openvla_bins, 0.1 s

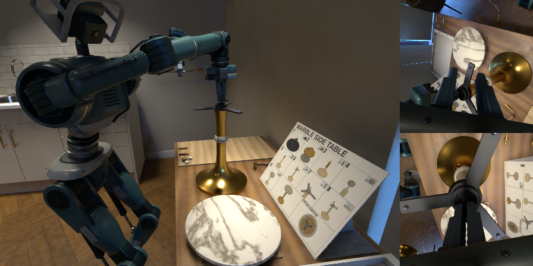R 83 -136 858, 6 94 33, 98 -11 14, 5. L -82 -259 914, 10 90 -42, -3 42 91, 26. Base. Camera 559, -4 -94 -35

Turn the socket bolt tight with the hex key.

128 128 128 129 141 131 0 128 128 128 128 128 128 60 128 128 128
